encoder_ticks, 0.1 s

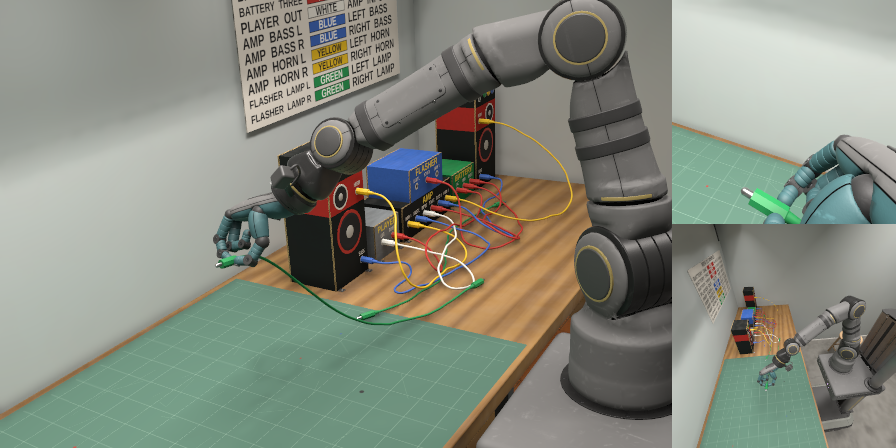R joints 36 10 49 114 21 13 10, 530 154 245, 11 52 -85, 99 -15 3, 3, tips 16 27 90, 15 48 92, 6 38 53. Torso joints 546. Base. Camera -139 882 664, 53 -77 -35, -84 -54 -7
2460,2163,2610,3342,2286,2196,2159,3,16,27,90,15,48,92,6,38,53,546,0,0,2048

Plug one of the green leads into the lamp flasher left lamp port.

2247,2159,2459,3219,2089,2281,2416,0,16,30,89,16,44,90,6,37,55,546,0,0,2048
